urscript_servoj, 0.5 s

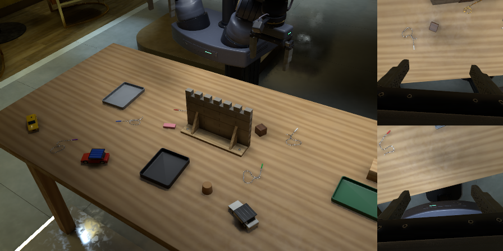R joints -45 25 -4 90 -13 79 45, 377 7 300, 0 0 -100, 0 -100 0, 110. L joints 27 10 -6 85 -16 75 -31, 371 495 256, 0 0 -100, 0 -100 0, 110. Torso joints 509. Base. Camera 1207 1009 813, -52 -56 -65, -70 71 -6
servoj([-0.7861, 0.4337, -0.0721, 1.5688, -0.2354, 1.3820, 0.7897]) # right
rq_move(0) # right
servoj([0.4799, 0.1714, -0.1086, 1.4822, -0.2814, 1.3023, -0.5357]) # left
rq_move(0) # left
set_torso([0.509])
set_base([0.000, 0.000, 0.0000])

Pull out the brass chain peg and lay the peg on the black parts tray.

servoj([-0.7860, 0.4319, -0.0721, 1.5697, -0.2356, 1.3816, 0.7895]) # right
servoj([0.4784, 0.1312, -0.1023, 1.6019, -0.2516, 1.1295, -0.4975]) # left
rq_move(93) # left
